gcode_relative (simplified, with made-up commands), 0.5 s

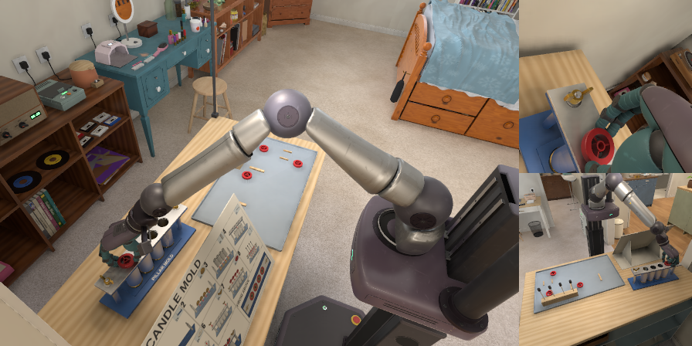R 705 250 139, 0 0 -100, 85 53 0, 35, tips 15 20 124, 24 71 126, 6 70 126, -10 42 56, -22 42 51. Base. Camera 280 539 891, 20 -69 -70, -93 -35 8

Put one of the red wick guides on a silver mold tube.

G91 G1 X0.9 Y-3.9 Z-1.4 A0.0 B0.0 C0.0 S20.2
